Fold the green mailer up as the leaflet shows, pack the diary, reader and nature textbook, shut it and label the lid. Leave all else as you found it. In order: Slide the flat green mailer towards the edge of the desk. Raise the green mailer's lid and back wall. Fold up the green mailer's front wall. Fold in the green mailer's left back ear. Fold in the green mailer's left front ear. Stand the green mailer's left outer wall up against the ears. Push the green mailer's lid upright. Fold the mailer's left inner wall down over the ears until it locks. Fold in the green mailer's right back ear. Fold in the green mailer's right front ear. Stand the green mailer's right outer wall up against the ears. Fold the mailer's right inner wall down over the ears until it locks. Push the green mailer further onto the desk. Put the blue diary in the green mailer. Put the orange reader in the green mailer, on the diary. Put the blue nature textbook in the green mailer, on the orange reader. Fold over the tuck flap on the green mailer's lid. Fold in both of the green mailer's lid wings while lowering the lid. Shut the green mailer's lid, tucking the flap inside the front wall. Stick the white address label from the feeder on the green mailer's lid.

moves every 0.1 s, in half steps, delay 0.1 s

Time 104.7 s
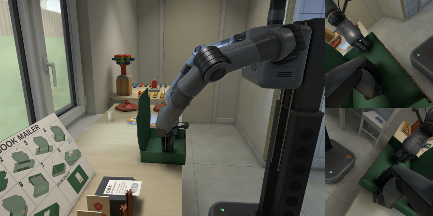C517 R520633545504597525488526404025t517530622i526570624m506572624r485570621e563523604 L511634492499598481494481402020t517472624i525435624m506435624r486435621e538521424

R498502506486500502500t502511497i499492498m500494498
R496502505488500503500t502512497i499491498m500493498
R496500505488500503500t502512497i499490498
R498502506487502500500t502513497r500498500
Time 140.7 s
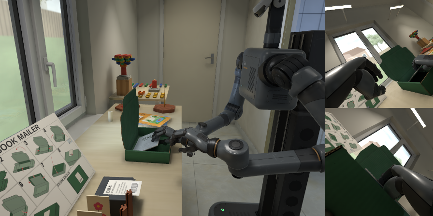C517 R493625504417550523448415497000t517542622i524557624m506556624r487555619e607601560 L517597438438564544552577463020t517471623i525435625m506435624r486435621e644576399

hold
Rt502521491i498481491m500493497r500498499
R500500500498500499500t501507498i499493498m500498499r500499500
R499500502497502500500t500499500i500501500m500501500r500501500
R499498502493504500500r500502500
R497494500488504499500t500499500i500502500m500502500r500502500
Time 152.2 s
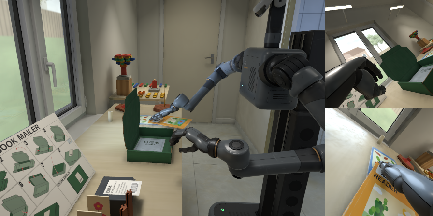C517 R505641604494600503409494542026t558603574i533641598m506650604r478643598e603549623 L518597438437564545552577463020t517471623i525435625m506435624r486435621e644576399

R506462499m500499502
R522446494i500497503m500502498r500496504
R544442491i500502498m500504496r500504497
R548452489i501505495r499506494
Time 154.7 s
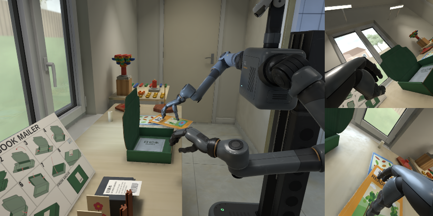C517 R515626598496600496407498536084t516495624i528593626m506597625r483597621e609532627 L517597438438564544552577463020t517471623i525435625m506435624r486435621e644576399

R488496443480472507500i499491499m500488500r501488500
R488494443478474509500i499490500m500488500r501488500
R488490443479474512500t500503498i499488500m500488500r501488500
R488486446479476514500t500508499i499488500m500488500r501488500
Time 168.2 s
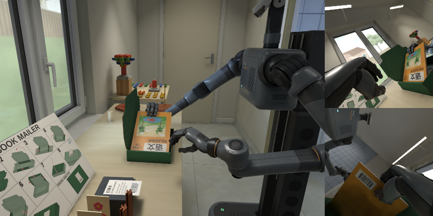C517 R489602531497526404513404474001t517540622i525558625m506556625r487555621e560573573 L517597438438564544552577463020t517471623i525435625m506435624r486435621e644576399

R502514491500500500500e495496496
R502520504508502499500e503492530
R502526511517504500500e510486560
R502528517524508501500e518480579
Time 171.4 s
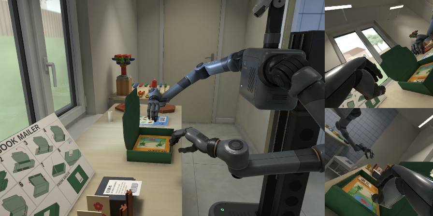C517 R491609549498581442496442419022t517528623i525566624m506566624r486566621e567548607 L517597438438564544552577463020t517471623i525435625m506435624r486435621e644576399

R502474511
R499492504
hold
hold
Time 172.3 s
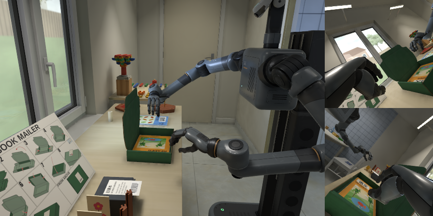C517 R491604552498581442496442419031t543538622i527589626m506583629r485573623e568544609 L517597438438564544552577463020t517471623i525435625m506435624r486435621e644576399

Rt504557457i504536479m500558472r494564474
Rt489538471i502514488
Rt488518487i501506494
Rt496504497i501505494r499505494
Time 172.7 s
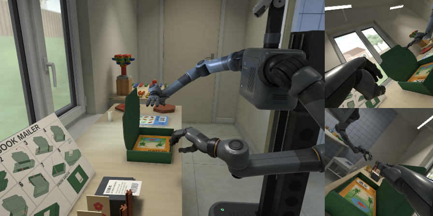C517 R491604552498581442496442419029t561600576i533639601m506652602r478643599e568544609 L517597438438564544552577463020t517471623i525435625m506435624r486435621e644576399

R502500501t497503498r500501498
R507504510502508497500i500502497
R515508524506516495500r500499500
R523512535508524493500t499501500r500499500
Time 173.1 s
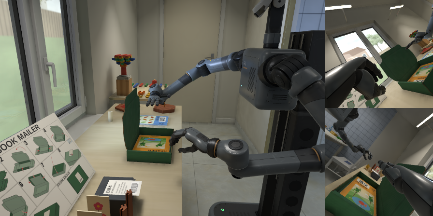C517 R492605553497582443492443418028t559603574i533642597m506652602r478641601e570544610 L517597438438564544552577463020t517471623i525435625m506435624r486435621e644576399

R527518543510530490500r500503496
R522518547508532489500t499500500
R517516548508532489500t498501500
R512516547510534490500t499500500
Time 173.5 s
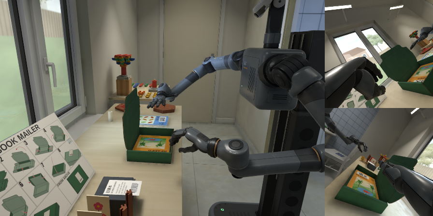C517 R498609564491587451466451419028t558603574i533642596m506652602r479641602e583538620 L517597438438564544552577463020t517471623i525435625m506435624r486435621e644576399

R508516549510534490500e538472519
R503518550508534489500
R498516549510534490500
R497518548510534490500
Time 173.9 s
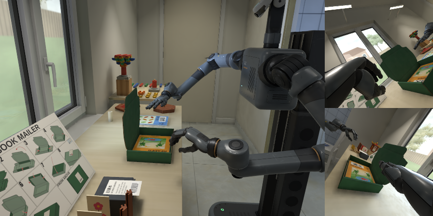C517 R498612574487591460445460427028t557603574i533642596m506652602r479641601e589534623 L517597438438564544552577463020t517471623i525435625m506435624r486435621e644576399

R494516548510532490500
R490516550510534490500
R487516550510534490500
R481516551510534490500
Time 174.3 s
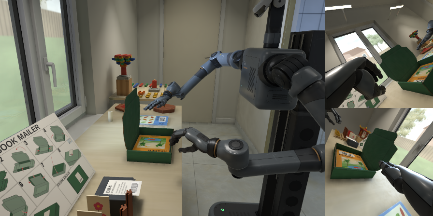C517 R497616586485594471425470441028t558603574i533642596m506652602r479641601e593532624 L517597438438564544552577463020t517471623i525435625m506435624r486435621e644576399

R479516552510534490500
R476516552510534490500
R473516549510534490500
R468516549510534490500
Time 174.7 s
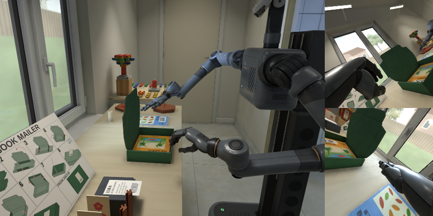C517 R492620598486597482410480462028t558603574i533642596m506652602r479641601e593530624 L517597438438564544552577463020t517471623i525435625m506435624r486435621e644576399

R465518549510534490500
R460518550510534490500
R457518550508532489500
R453516549508532489500
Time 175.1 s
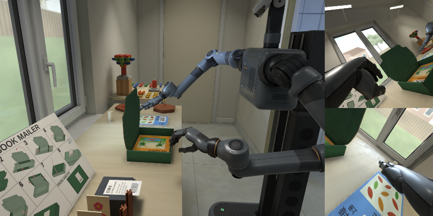C517 R484624609491599492402490485028t558603574i533642596m506652602r479641601e586529622 L517597438438564544552577463020t517471623i525435625m506435624r486435621e644576399

R449514547510532490500
R453512539510526493500
R465508529506518495500
R482504517504510498500
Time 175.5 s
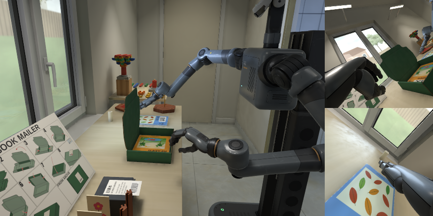C517 R473627619497600499400497506028t558603574i533642596m506652602r479641601e571526614 L517597438438564544552577463020t517471623i525435625m506435624r486435621e644576399

hold
R500500500
hold
R500504497
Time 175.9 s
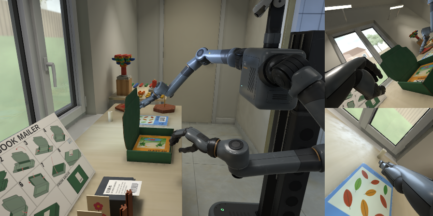C517 R472627621497600501400497509028t558603574i533642596m506652602r479641601e568526612 L518597438438564544552577463020t517471623i525435625m506435624r486435621e644576399

R501516498
R501530498
R501550498
R500560500
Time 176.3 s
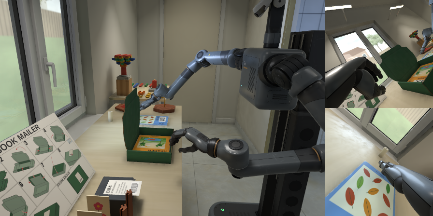C517 R472632620497600501400497509028t558603574i533642596m506653602r478641601e568529612 L517597438438564544552577463020t517471623i525435625m506435624r486435621e644576399

R500556500
R500544500
R500530500r500503496
R503526500r500501498
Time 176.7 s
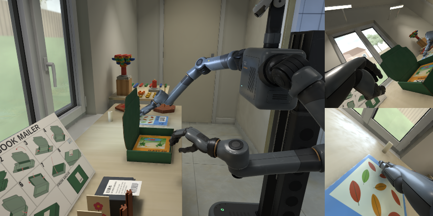C517 R471642620496600501400496509029t558603574i533643596m506653601r478644598e568541610 L518597438437564544552577463020t517471623i525435625m506435624r486435621e644576399

R503524500i500499501
Ri500499502r500500499
Rr500497503
R506518499r500500499
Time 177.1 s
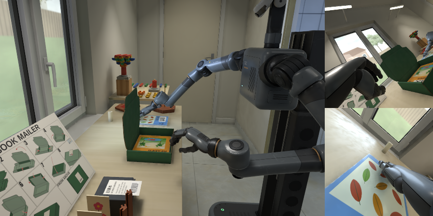C517 R471643620493600502401493509029t558603574i533644595m506654600r478645597e569544610 L518597438437564545552577463020t517471623i525435625m506435624r486435621e644576399

Rm500499502r500500499
R512518497i500499501r500500498
R519518494i500498502m500498502r500496502
R536518492m500496504r500499498
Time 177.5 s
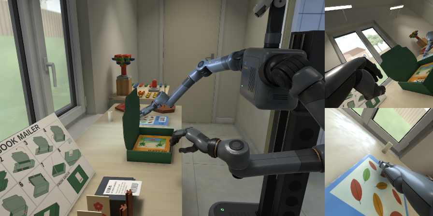C517 R471643620493600502401493509030t558603574i533644595m506655600r478645596e570544610 L518597438437564544552577463020t517471623i525435625m506435624r486435621e644576399

R554516488m500496504
R568514483m500497504r500499498
R575514484i499496505m500496504r500499500
R575514484m500495505r500499501
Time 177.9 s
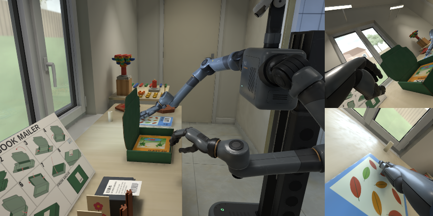C517 R482643618494600501401494509031t558603574i534645594m506655599r478645592e577542616 L518597438437564544552577463020t517471623i525435625m506435624r486435621e644576399

R572514482i499495506m500495505r500499502
R572514482r500499503
R573512483i499494506m500496505
R573512483i499494507r500498503
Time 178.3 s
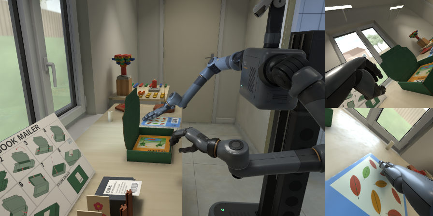C517 R496644615494600501401494509030t558603574i534645594m506655599r478645593e590541622 L518597438438564545552577463020t517471623i525435625m506435624r486435621e644576399

R570512483i499494507m500495506r500498503
R551508489i499494507m500495506r500498503
R532500494m500494507r500498503
R512482497i499494506r500498503
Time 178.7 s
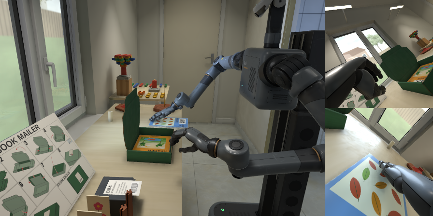C517 R508643612495600501401495509028t558603574i533642597m506653602r478644596e600538625 L518597438437564544552577463020t517471623i525435625m506435624r486435621e644576399

R506460499r500497504e488446503
R522442494i500498502r500500501e508430506
R543440490i500504496m500502498r500502499e535432507
R551452489i501505495m500504496r500502498
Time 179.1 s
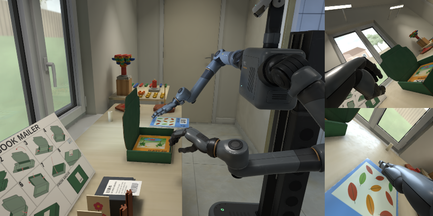C517 R511633612497600500400497509024t558603574i533638601m506649606r478643599e601528626 L517597438438564544552577463020t517471623i525435625m506435624r486435621e644576399

R542468491m500504496
R522484494
Rm500501499
hold
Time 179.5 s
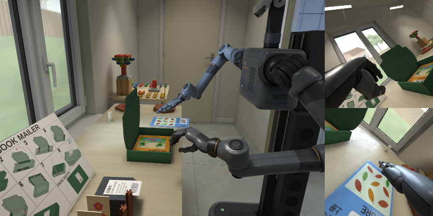C517 R518627610497600500400497509028t558603574i533642597m506653602r478644597e607520626 L517597438438564544552577463020t517471623i525435625m506435624r486435621e644576399

hold
R502500501
Rt511492504i499496505m500497502
Rt523468520i498485515m500487511r501495506
Rt514438538i497475521m500471519r501487512
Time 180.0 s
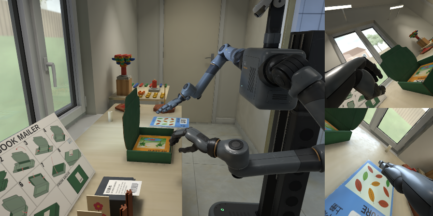C517 R518628610497600500400497509030t563600576i533641599m506651604r478644597e607520626 L517597438438564544552577463020t517471623i525435625m506435624r486435621e644576399

Rt480414545i496469521m500467518r503473520
Rt446416532m500471512r503470518
Rt449442513i499487506m500482505
Rt464469500m500489502r501488505
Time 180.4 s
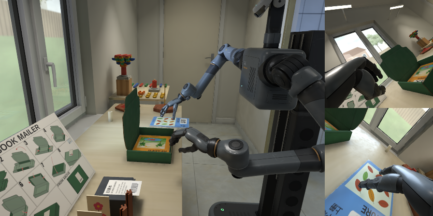C517 R518628610497600500400497509087t543509625i529609622m506615624r481615618e607520626 L517597438438564544552577463020t517471623i525435625m506435624r486435621e644576399

Rt485486496
Rt491494498m500498500
Rr500499500
hold
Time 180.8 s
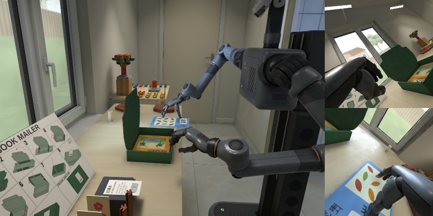C517 R518628610497600500400497509096t519488622i529606623m506607625r482608621e607520626 L517597438438564544552577463020t517471623i525435625m506435624r486435621e644576399

Rt499504501i500497501m500499500r500498500
R504496505497494498500t500509502i499489502m500493500r501493500
R506490512492488497500t500510501i498484501m500488500r501488500
R510482520488480496500t500512501i499487501m500488500r501489500
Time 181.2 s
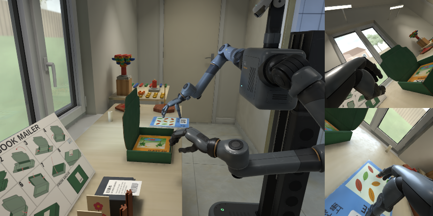C517 R519627610498600499400498507096t517492623i529602624m506605625r482605621e608519626 L517597438438564544552577463020t517471623i525435625m506435624r486435621e644576399

R516478525484472495500t500511500i499490500m500488500r501489500
R518476529480470493500t500511500i499489500m500488500r501489500
R518476529480470493500t500511500i499490500m500488500r501489500
R516476525480470497500t500511500i499490500m500488500r501489500
